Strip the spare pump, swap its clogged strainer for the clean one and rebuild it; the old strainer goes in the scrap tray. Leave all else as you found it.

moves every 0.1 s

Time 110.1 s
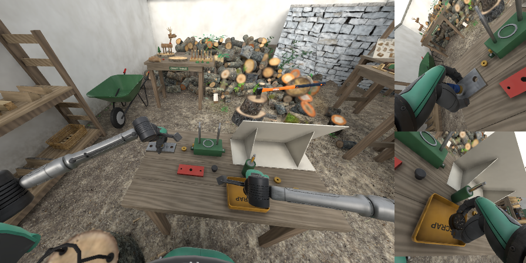C542 R551632311517598494535500594041t515518625i524574626m507574626r490543556l478542551e612560261 L456614355484599502489500401047t516484624i523421625m507422626r490457556l478458551e393568277 E505540

R499510501 Lt503453482i498525494
R497521503e493505507
R496528504e489502514
R497526505e489498516
R498522503e491498514
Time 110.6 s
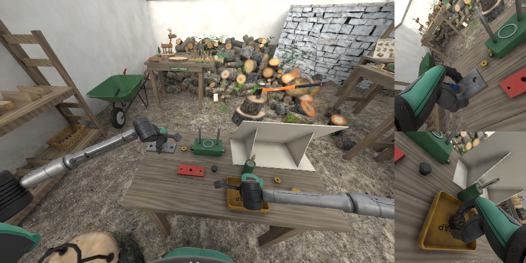C542 R550643313517598493535500594041t515518625i524574626m507574626r490543556l478542551e609562266 L456614355484599502489500401047t514484624i524422626m508421626r490457556l478458551e393568277 E505540

R499516501t500513498i499494499m499493498e494498510
R500508499t500505500i500498500m500497500e497499505
Rt500499500i500501500m500501500e499499502
Rt501499500i500502500
Rt500498500i500502500m500502500
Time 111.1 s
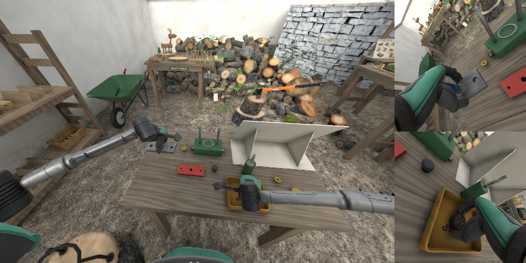C542 R550646313517598494535500594045t515516625i524576626m506576626r490543556l478542551e607561269 L456614355484599502489500401047t514484624i524422626m508421626r490457556l478458551e393568277 E505540

Rt500498500i500502500m500502500
Rt500495500i500505500m500507500r500499501l500499501
Rt500494500i500508500m500508500r500498504l500500503
Rr500499504l500499504
Rt500498500m500503499r500499507l501497504
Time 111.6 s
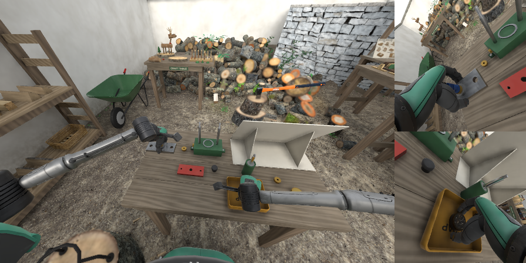C542 R550646313517598494535500594059t515510625i524584626m507584626r490541560l478541554e607561269 L456614355484599502489500401047t514484624i524422626m508421626r490457556l478458551e393568277 E505540

Ri500501500l501498505
Rr500499505
R500498499r500500502
Rm500499500r500500502l500500502
R500498500
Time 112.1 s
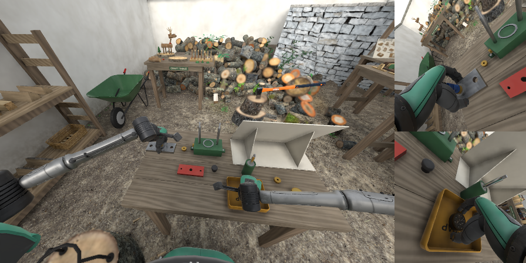C542 R550645312517598494535500594060t515510625i524584626m507584625r490540565l479539559e607561269 L456614355484599502489500401047t514484624i524422626m508421626r490457556l478458551e393568277 E505540

R500498500
R500495500
R500483499
R501470499
R501461499
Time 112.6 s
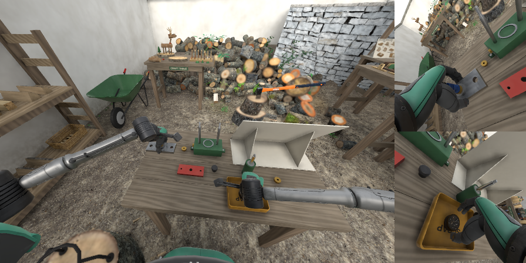C542 R550637312517598494535500594059t515510625i524584626m507584625r490541566l478539560e609558268 L456614355484599502489500401047t514484624i524422626m508421626r490457556l478458551e393568277 E505540

R503463499500501500500
R518476500500508500500
R537492500500514500500
R548501500500518500500
R550503499500519500500 Lt505453482i498525494m498525491
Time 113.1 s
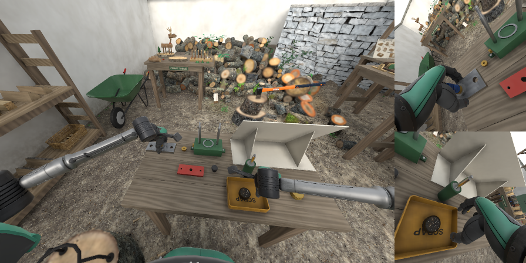C542 R564630313515598491552500585059t515510625i524584626m507584625r490541566l478539560e615552261 L456614355484599502489500401047t514484624i524422626m508421626r490457556l478458551e393568277 E505540

R550503499500519500500
R549502500500519500500
R549501500500519500500
R549502500500519500500
R549502500500519500500
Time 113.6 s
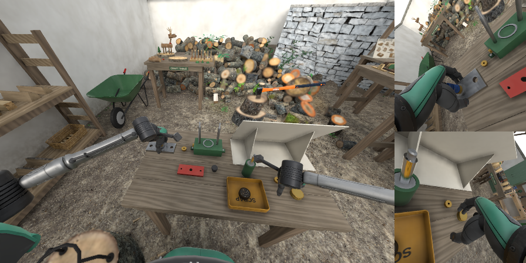C542 R586631313511598487575500566059t515510625i524584626m507584625r490541566l478539560e621548251 L456614355484599502489500401047t514484624i524422626m507421626r490457556l478458551e393568277 E505540

R548502500500518499500
R541501499501516499500
R532501499501512500500
R523501499500509500500
R517501500500507500500
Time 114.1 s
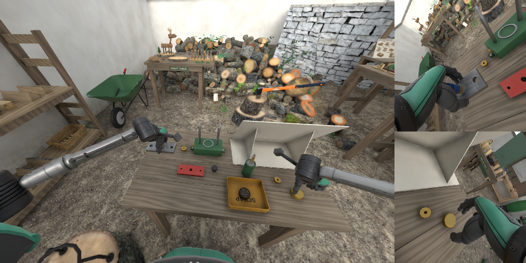C542 R605632313508598484590500544059t515510625i524584626m507584625r490541566l478539560e623546246 L456614355484599502489500401047t514484624i524422626m507421626r490457556l478458551e393568277 E505540

R511500500500505500500
R507500500
R504499499500501499500
R502499499
hold
hold
